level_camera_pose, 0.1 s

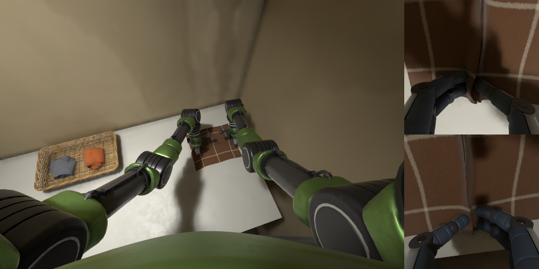R 169 926 462, -1 100 4, -26 -4 96, 9, tips 0 -12 143, 12 14 145, -12 14 145. L -36 925 407, -1 100 4, 26 4 -96, 10, tips 0 13 143, 12 -13 145, -12 -13 145. Base. Head -3 62. Camera 1740, 0 88 47, 100 0 0
R542731366499600504474496596009t500500500i500500500m500500500 L491731352499600504526504404010t500500500i500500500m500500500 B500500500 E500500

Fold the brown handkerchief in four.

R542732365498600505474495596000t500507497i500492498m500492498 L491732351499600505526505404000t500490496i500509497m500508497
